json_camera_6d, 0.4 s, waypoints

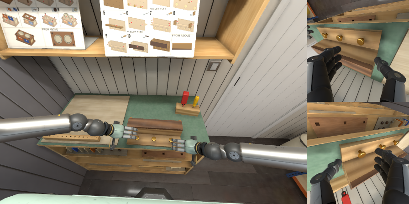R 169 269 715, -47 18 87, -88 -16 -44, 84, tips 0 -51 145, 23 51 147, 0 50 147, -23 50 147. L -154 198 705, 49 34 81, -87 9 49, 84, tips 0 52 145, 23 -49 147, 0 -49 147, -23 -49 147. Base. Head 2 47. Camera 1645, 0 -68 -73
{"right": {"position": [0.169, 0.269, 0.715], "rotation": [-0.059, 0.970, -0.235, -0.883, -0.160, -0.441], "gripper": 0.084, "thumb": [0.000, -0.051, 0.145], "index": [0.023, 0.051, 0.147], "middle": [0.000, 0.050, 0.147], "ring": [-0.023, 0.050, 0.147]}, "left": {"position": [-0.154, 0.198, 0.705], "rotation": [-0.091, 0.937, -0.338, -0.869, 0.091, 0.486], "gripper": 0.084, "thumb": [0.000, 0.052, 0.145], "index": [0.023, -0.049, 0.147], "middle": [0.000, -0.049, 0.147], "ring": [-0.023, -0.049, 0.147]}, "base": [0.000, 0.000, 0.000], "head": [0.040, 0.820]}

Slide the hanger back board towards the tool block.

{"right": {"position": [0.169, 0.277, 0.726], "rotation": [-0.052, 0.971, -0.232, -0.879, -0.155, -0.451], "gripper": 0.084, "thumb": [0.000, -0.051, 0.145], "index": [0.023, 0.051, 0.147], "middle": [0.000, 0.051, 0.147], "ring": [-0.023, 0.050, 0.147]}, "left": {"position": [-0.162, 0.258, 0.744], "rotation": [-0.068, 0.972, -0.224, -0.842, 0.065, 0.536], "gripper": 0.084, "thumb": [0.000, 0.052, 0.145], "index": [0.023, -0.050, 0.147], "middle": [0.000, -0.050, 0.147], "ring": [-0.023, -0.050, 0.147]}, "base": [0.000, 0.000, 0.000], "head": [0.038, 0.820]}
